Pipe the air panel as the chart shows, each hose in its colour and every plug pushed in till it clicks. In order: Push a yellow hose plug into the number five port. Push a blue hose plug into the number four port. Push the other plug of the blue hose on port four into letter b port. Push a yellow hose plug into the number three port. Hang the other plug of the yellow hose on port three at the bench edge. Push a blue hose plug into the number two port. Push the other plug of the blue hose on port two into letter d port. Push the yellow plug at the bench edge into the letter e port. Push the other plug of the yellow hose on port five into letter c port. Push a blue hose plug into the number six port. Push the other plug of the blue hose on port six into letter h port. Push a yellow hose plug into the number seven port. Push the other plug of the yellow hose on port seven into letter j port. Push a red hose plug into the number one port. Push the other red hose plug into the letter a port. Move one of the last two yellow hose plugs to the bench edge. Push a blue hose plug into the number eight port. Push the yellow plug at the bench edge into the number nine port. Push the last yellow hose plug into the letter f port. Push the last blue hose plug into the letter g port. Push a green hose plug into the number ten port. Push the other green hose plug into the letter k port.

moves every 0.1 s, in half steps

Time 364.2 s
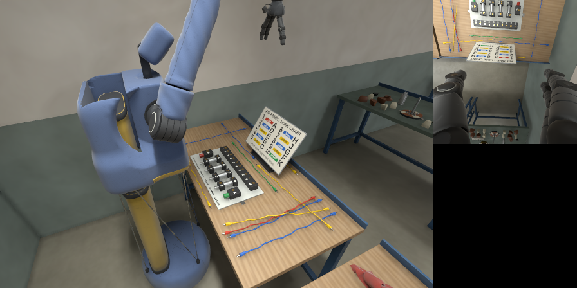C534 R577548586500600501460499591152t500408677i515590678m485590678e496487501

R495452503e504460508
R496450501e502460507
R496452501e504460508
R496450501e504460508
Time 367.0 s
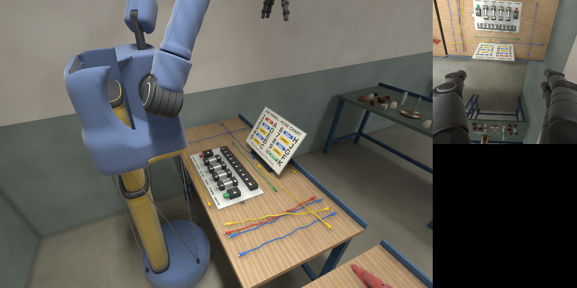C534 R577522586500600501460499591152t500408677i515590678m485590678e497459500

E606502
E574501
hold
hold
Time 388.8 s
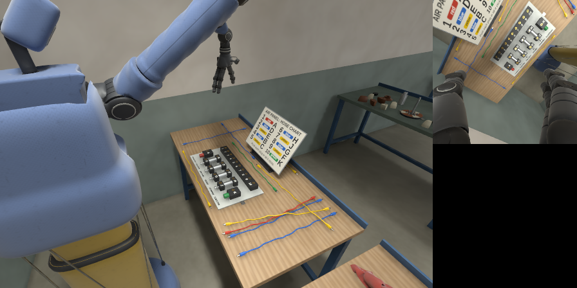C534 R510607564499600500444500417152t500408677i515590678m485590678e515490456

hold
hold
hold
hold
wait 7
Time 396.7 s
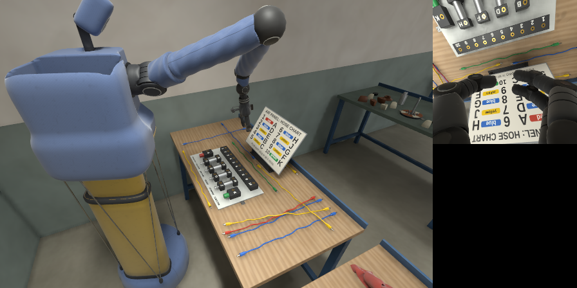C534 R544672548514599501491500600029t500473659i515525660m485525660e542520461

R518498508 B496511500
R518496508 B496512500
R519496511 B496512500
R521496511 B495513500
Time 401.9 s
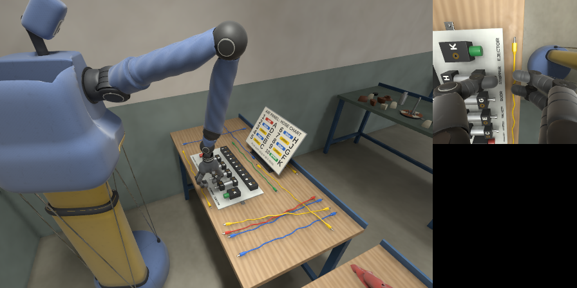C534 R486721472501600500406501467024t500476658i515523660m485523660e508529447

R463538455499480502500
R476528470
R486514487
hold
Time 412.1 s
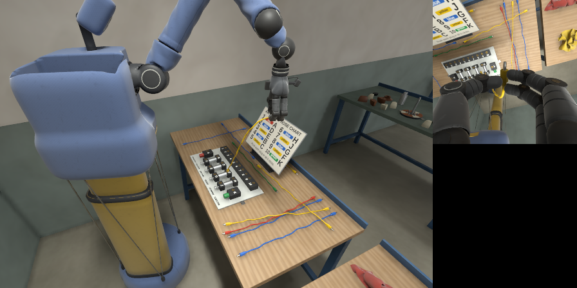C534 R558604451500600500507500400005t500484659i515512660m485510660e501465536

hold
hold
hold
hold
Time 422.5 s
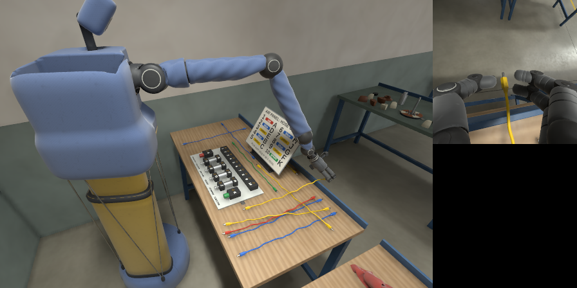C534 R667735502562579500523482404031t500473659i515526661m485526660e561569521

hold
hold
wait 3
R493512497498500504500
R490526493497500507500
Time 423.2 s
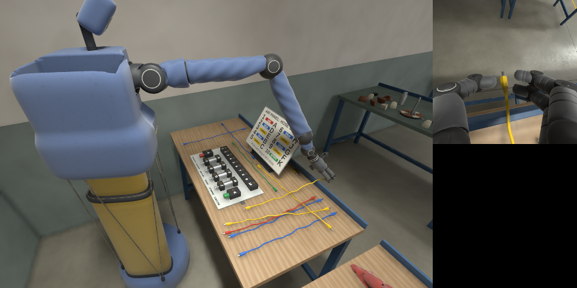C534 R667737502560580500523482404031t500473659i515526661m485526660e561570521

R490528493497500507500
R492518494
R493506497
R495500497
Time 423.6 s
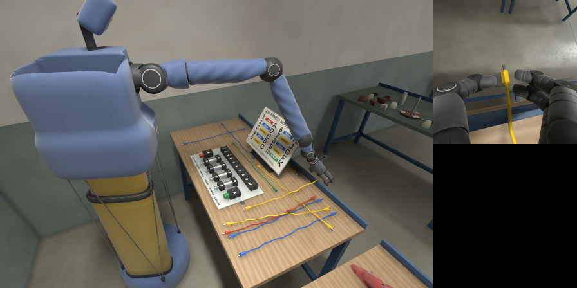C534 R665741501558581499524482405031t500473659i515526661m485526660e562573520

hold
hold
Rt500505500i500494500m500495500
hold
Ri500494500m500495500
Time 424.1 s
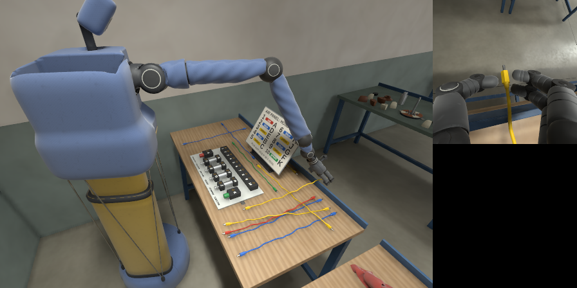C534 R665741501558581499524482405022t500477659i515521661m485522660e562573520

Rt500503500i500494500m500495500
R498496499i500494500m500495500
Rt500503500i500494500m500495500
Rt500504500i500495500m500495500
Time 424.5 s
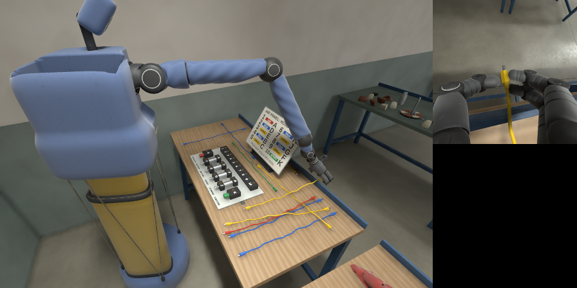C534 R665741501558581499524482405013t500480659i515515661m485516660e562573520

Rt500504500m500495500
Rt500504500
Rt500501499i500499499m500499499
Rt500506496i500493496m500495497
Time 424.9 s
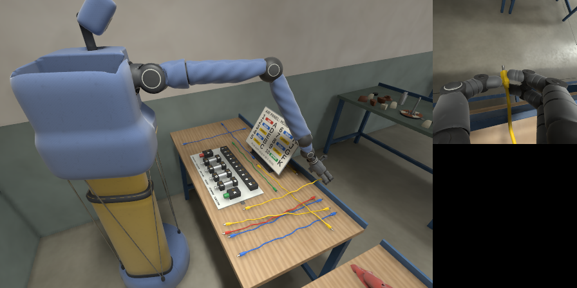C534 R665741501558581499524482405007t500483659i515513661m485513660e562573520

Rt500512492i500488493m500490494
Rt500514491i500486492m500487493
Rt500513492i500487493m500490495
Rt500511494i500487494m500493497
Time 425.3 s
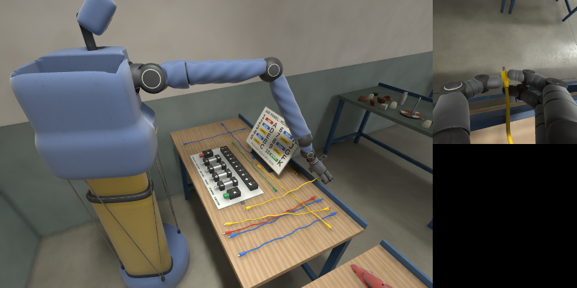C534 R665741501558581499524482405002t500485658i515513661m485506657e562573520

Rt500509495i500488494m500497499
Rt500507496i500489495m500499500
Rt500506498i500491496m500500501
Rt500504498i500492496m500501501
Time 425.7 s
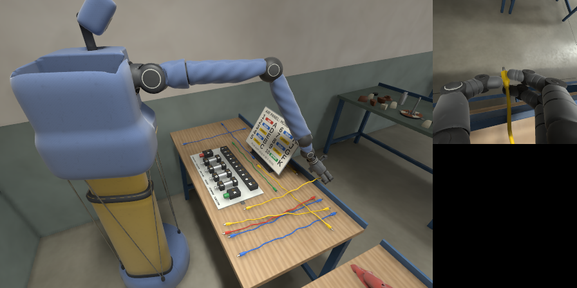C534 R665741501558581499524482405003t500485658i515513662m485507658e562573520

Rt500503499i500493497
Rm500501501
Rt500502499i500494497m500501501
hold
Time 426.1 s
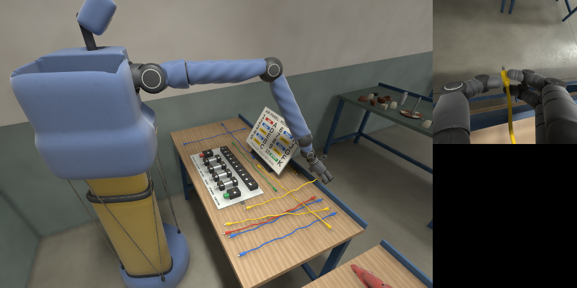C534 R665741501558581499524482405003t500485658i515513663m485508659e562573520

Rt500502500m500501501
Rt500501500
Ri500495497
Rm500501500
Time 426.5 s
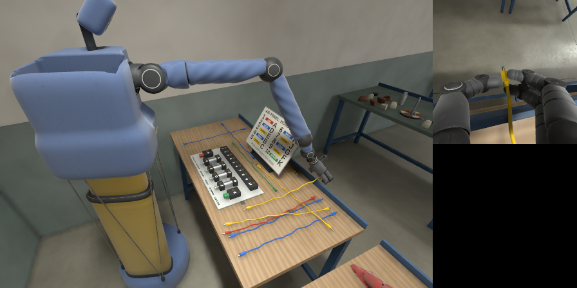C534 R665741501558581499524482405004t500484659i515513662m485509660e562573520

hold
hold
hold
hold
R499478502499498502500
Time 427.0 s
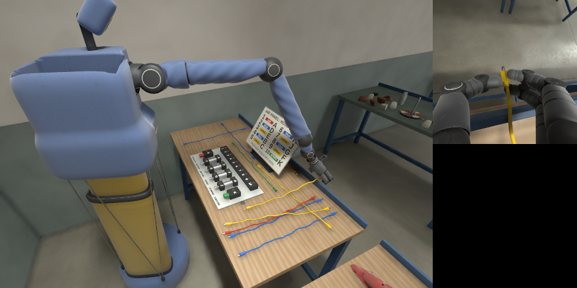C534 R665741501558581499524482405004t500484659i515513662m485510660e562573520

R501458503497498501500
R500432500497498503500i500496498
R494418499494498504500
R485398495490496507500
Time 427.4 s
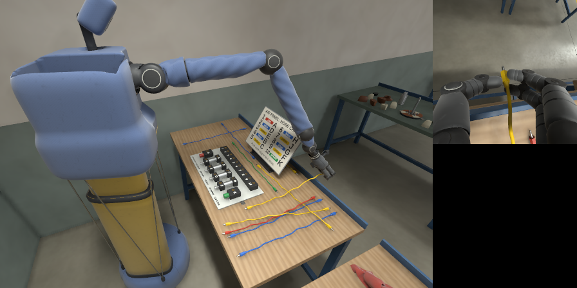C534 R665729501557582498526479406004t500484659i515513662m485510660e561563523

R471388491490494508500
R458384485489492510500e479406521
R447392482488492512500
R437400475485492513500
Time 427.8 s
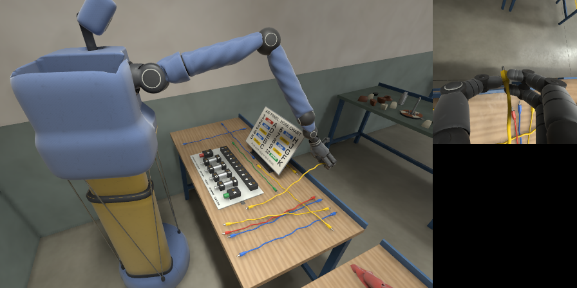C534 R658707499553585494532474409004t500484659i515513662m485510660e555540529

R426408470484492515500
R419418467484490515500
R413426464484490515500
R404436464483490517500
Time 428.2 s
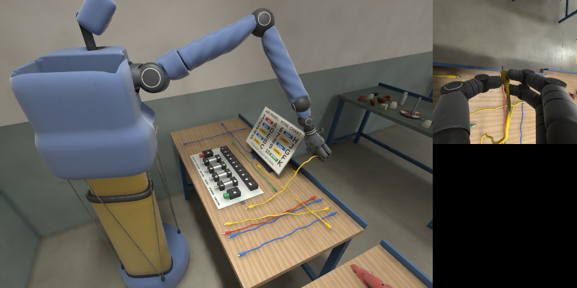C534 R641690492546588488541467415004t500484659i515513662m485510660e548522537

R400442464483490518500
R394452471483488518500
R391460478484488519500
R385470491484488519500
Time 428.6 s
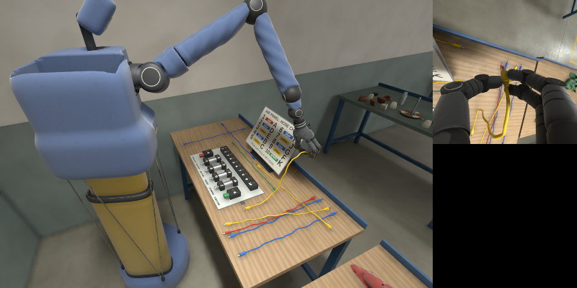C534 R620680486537591481552462423004t500484659i515513662m485510660e539511545

R386478502484488519500
R387488520484488519500
R388498536484488521500
R393508550484488521500
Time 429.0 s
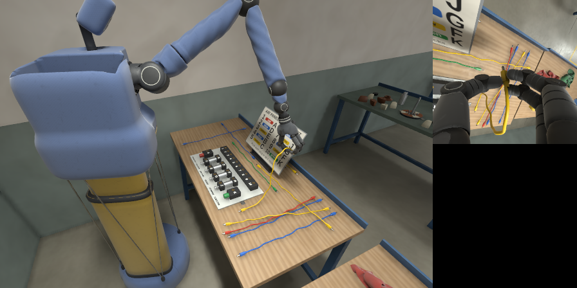C534 R597678490528592474563461433004t500484659i515513662m485510660e531504555

R399516557484488521500
R404522564486488520500
R407528567488490521500
R411532569488490521500e485522552
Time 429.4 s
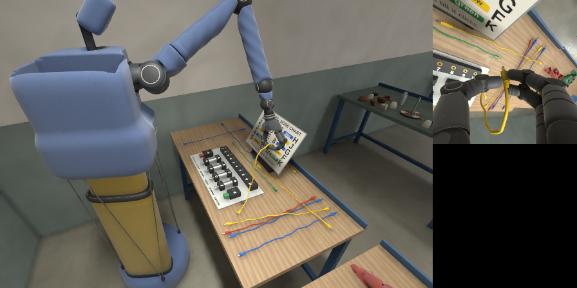C534 R577682503518592466574464443004t500484659i515513662m485510660e525503566

R412538567486488520500
R415542569489488519500
R415546569489490519500
R419550566491490520500e500544542
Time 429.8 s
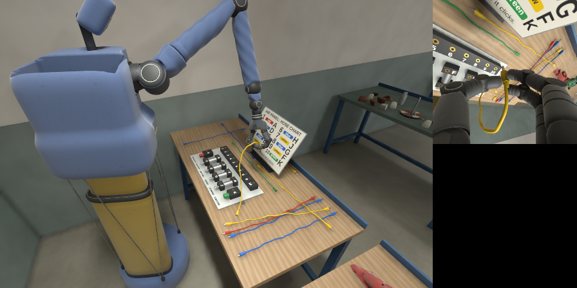C534 R559691517509591459582470452005t500484659i515513662m485510660e522508577

R418552563492490518500e502550543
R420556562492492516500e521550516
R420562562492492516500e538554494
R424568560493494515500
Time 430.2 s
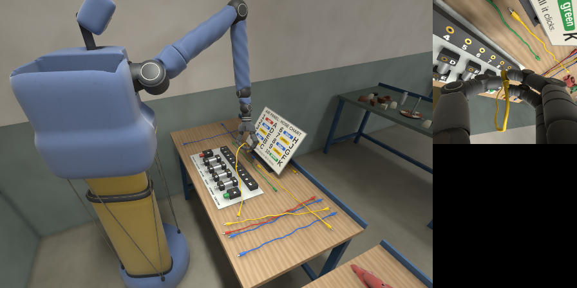C534 R542703531502589454589477460005t500484659i515513662m485510660e525517581

R430574556496494514500
R442570544497494512500e542580495
R459564532498496508500e546576482
R475550517500498504500e537564482
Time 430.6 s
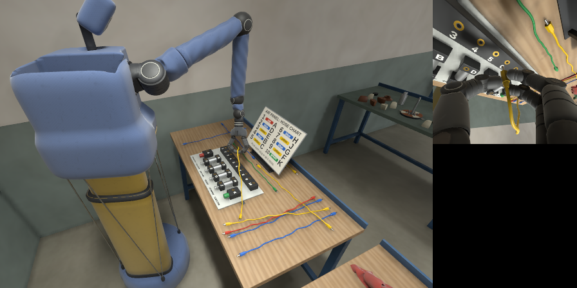C534 R531716540497587451592483464005t500484659i515513662m485510660e532532582

R489536506e532550479
R493518501e526532477
R496504498500500500500e515518487
hold
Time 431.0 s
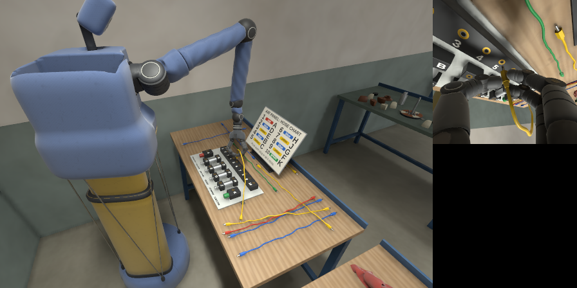C534 R529723542496587450592484464005t500484659i515513662m485510660e536538579

hold
hold
hold
hold
hold
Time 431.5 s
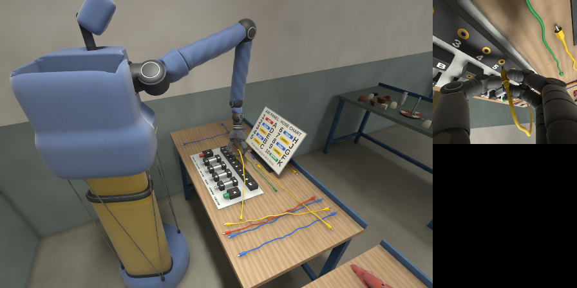C534 R529723542496587450592484464005t500484659i515513662m485510660e536538579

hold
R497498497
hold
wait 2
R495510497493500497500e512534499
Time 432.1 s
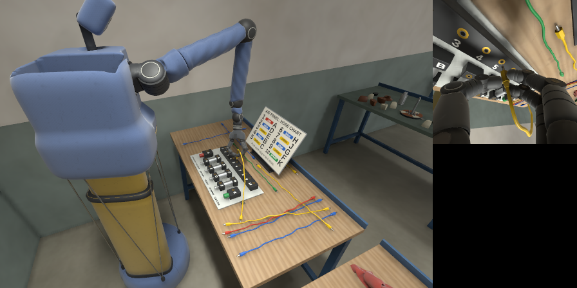C534 R529724542496586450592483464005t500484659i515513662m485510660e536538578

R494518499485500493500e519558498
R495514497487500494500e516550499
R496504498
hold
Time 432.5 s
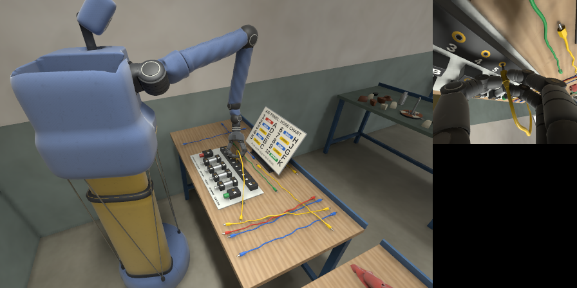C534 R528726542499583444591478466005t500484659i515513662m485510660e538545578

hold
hold
hold
hold
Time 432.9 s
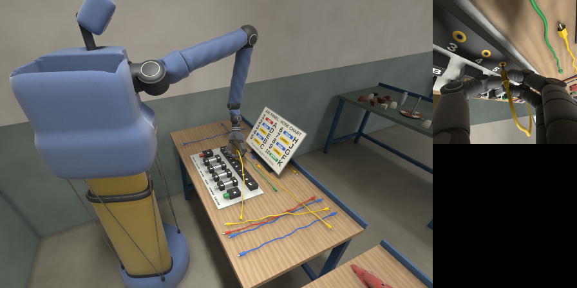C534 R528726541499583444591478466005t500484659i515513662m485510660e538545578

R501500498e510510487
R501504498503500499500e519516474
R500506496e523518469
R496504494e522520471
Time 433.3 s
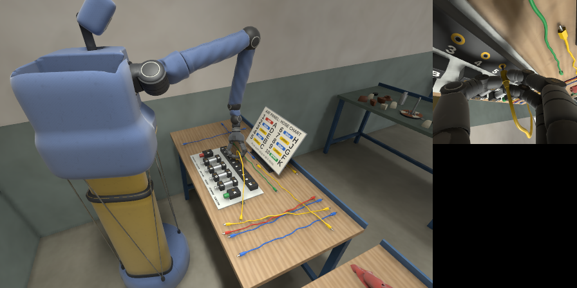C534 R529728541499584445591478465005t500484659i515513662m485510660e541546574

R496504494e515518483
R496504494
R497502497
R496502498
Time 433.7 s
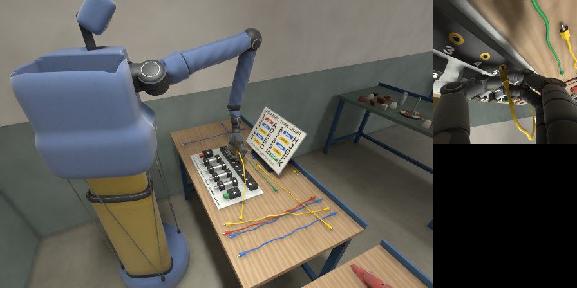C534 R528729541499584445591478465005t500484659i515513662m485510660e543548572

R498502499
hold
hold
hold
hold
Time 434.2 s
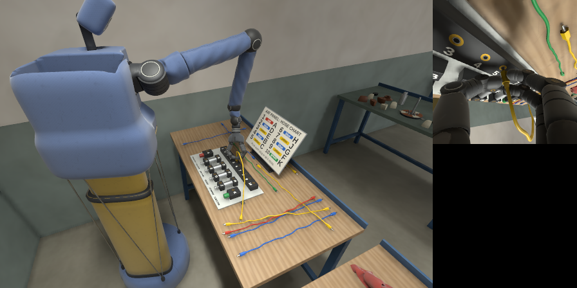C534 R528729541499584445591478465005t500484659i515513662m485510660e543549572

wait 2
Rt500504498i500494497m500498499
Rt500507496i500491495m500495497
Rt500511494i500488493m500492496
Ri500487493m500492496
Rt500512493
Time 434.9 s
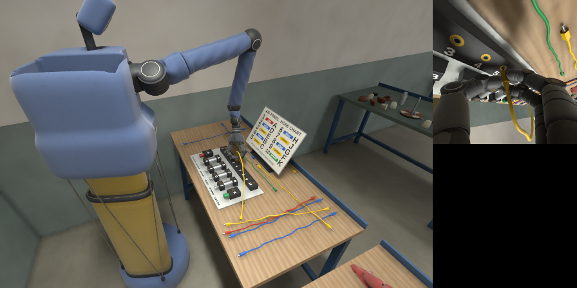C534 R528729541499584445591478465003t500484659i515513662m485507659e543549572

hold
R498500495
R498504495e511520485
R498508495e518528475
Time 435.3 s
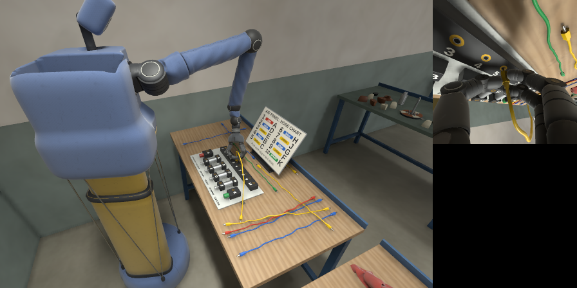C534 R528730541499584445591478465003t500485659i515513662m485507659e544549571

R500510496e520530472
R500508496e517526477
hold
R499502497
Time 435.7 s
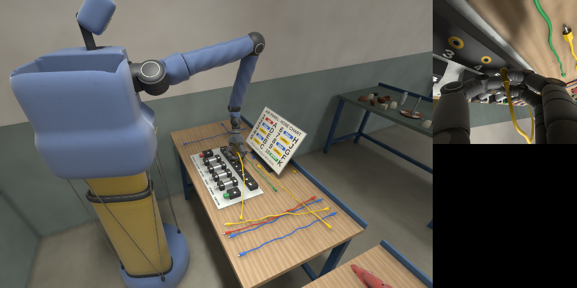C534 R528731541499584445591478465003t500485658i515513662m485507659e547552566

hold
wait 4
R499500497t500510495i500488493m500496498
R498498499t500504497i500495495m500502499
Rt500498499i500503497m500509501
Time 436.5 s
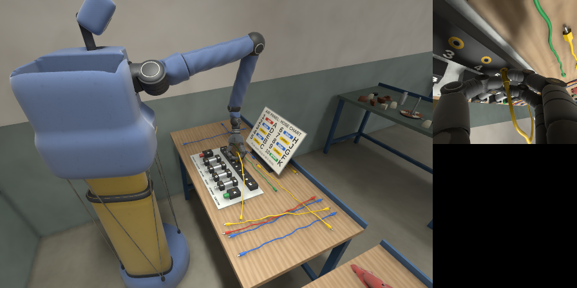C534 R528731541499584445591478465003t500485658i515513662m485508658e547552566

R499496497t500495501i500505498m500511502
R498490495503500499500t500494501i500506499m500511502
R497482492506498496500t500496501i500504500m500505501
R498478490509498495500t500499500
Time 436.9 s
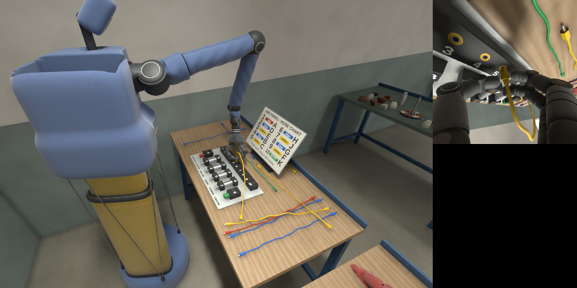C534 R528729540501585447591478465017t500480659i515519660m485519660e547550565

R499478488508500497500
R499484493505500498500
hold
hold
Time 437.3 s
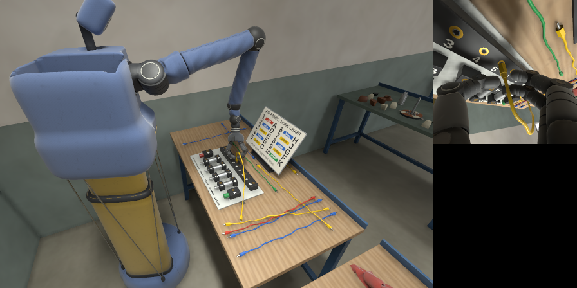C534 R529727540502587450591478465017t500480659i515519660m485519660e546546564

hold
R499498497
Rt500505500i500496500m500496500
Rt500506500i500495500m500495500
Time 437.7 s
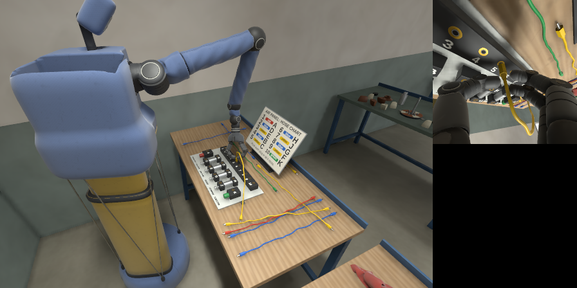C534 R529727540502587450591478465015t500481659i515518660m485518660e546546563

Ri500495500m500495500
Rt500504500i500495500m500495500
Rt500503500i500495500m500495500
Rt500504500i500495500m500495500
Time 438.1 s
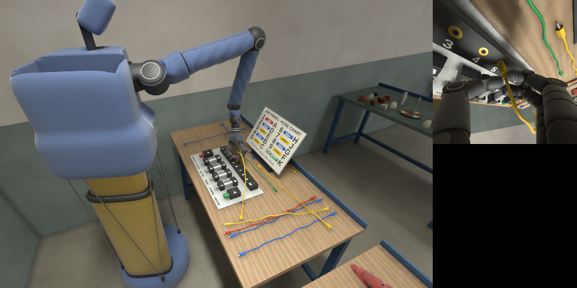C534 R529727540502587450591478465003t500486659i515512660m485511660e546546563

Rt500504500i500501500m500495500
Rt500505499i500501500m500495500
Rt500506499m500495500
Rt500506499m500495500
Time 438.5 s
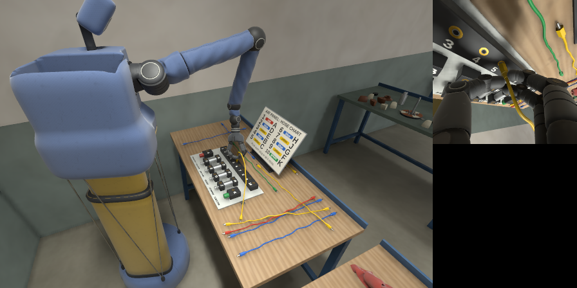C534 R528727540502587450591478465000t500490660i515514661m485505661e546546564

Rt500506499
Rt500509494i500492496m500494496
Rt500517487i500485492m500487491
Rt500522481i500479488m500482487
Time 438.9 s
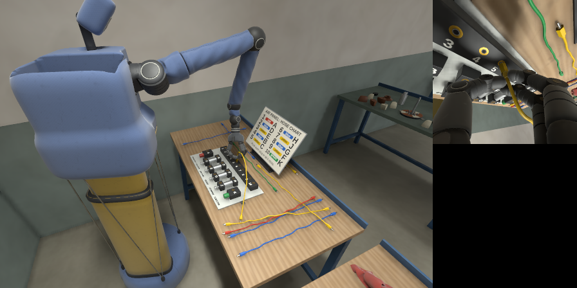C534 R528727539502587450591478465000t500492660i515514660m485501659e546546563

Rt500522482m500484489
hold
Rt500520484
hold
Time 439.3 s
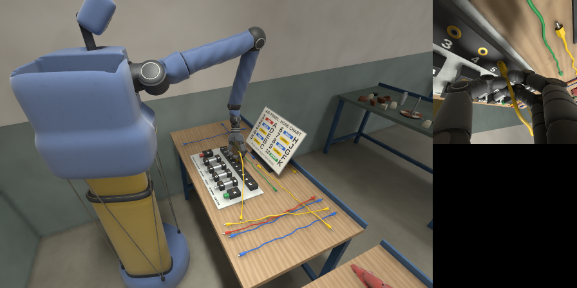C534 R529727539502586450591478465000t500493659i515512660m485500658e546546564

hold
hold
hold
R496502498
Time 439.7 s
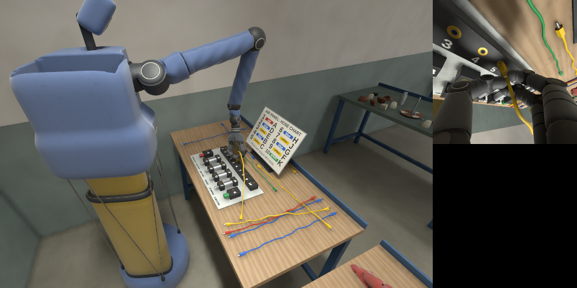C534 R529727539502586450591478465000t500493658i515513660m485500658e546546564

R496508498
R498514499
R498520499
R497526497t500519486
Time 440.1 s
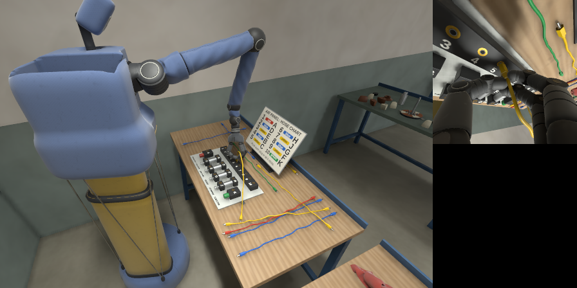C534 R529728539503587450591477465000t500494656i515513658m485500657e547547563

R499530497i500480491
R499528497i500480492
Rm500487492
Rt500518489
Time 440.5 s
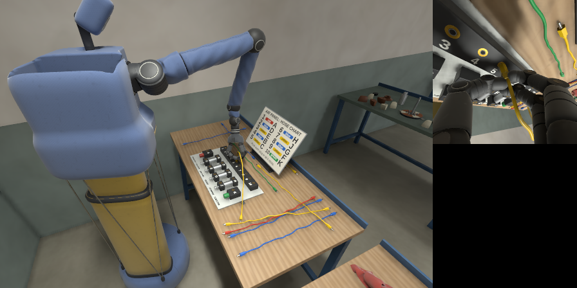C534 R528729539503587451591477465000t500495655i515514657m485500657e548548562

R500524500
hold
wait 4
R500510500
R498498499
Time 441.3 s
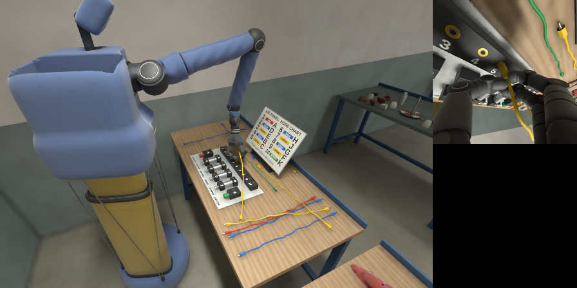C534 R529729539503587451591477465000t500494656i515513658m485500657e547548562

R499494497t500518487
R499494497m500486492
hold
hold
